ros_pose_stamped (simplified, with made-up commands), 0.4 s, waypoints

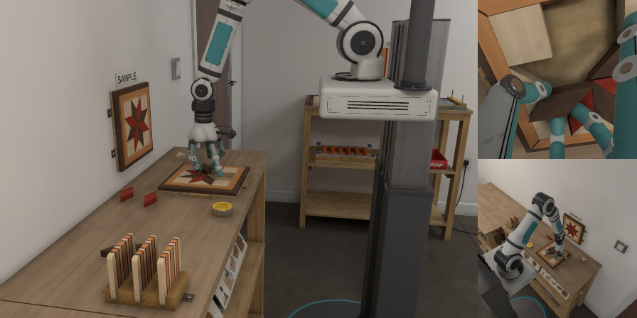R 521 34 39, 1 -1 -100, 92 38 1, 33, tips 0 -25 147, 101 -33 139, 15 20 147, -14 19 147, -98 -32 141. Base. Camera 185 1283 465, 17 -94 -30, -98 -18 0
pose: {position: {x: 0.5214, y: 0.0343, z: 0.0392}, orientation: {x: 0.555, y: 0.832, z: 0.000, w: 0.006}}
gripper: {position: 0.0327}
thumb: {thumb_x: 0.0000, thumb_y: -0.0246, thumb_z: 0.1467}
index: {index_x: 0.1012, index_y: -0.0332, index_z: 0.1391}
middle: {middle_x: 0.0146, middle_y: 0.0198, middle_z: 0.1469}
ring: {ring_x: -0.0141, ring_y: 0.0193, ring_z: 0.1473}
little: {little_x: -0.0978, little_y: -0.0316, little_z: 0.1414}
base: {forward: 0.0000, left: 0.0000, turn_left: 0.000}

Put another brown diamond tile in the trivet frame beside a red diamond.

pose: {position: {x: 0.5215, y: 0.0342, z: 0.0383}, orientation: {x: 0.555, y: 0.832, z: -0.001, w: 0.006}}
gripper: {position: 0.0346}
thumb: {thumb_x: 0.0000, thumb_y: -0.0256, thumb_z: 0.1467}
index: {index_x: 0.1022, index_y: -0.0336, index_z: 0.1386}
middle: {middle_x: 0.0146, middle_y: 0.0209, middle_z: 0.1469}
ring: {ring_x: -0.0141, ring_y: 0.0203, ring_z: 0.1472}
little: {little_x: -0.0988, little_y: -0.0316, little_z: 0.1415}
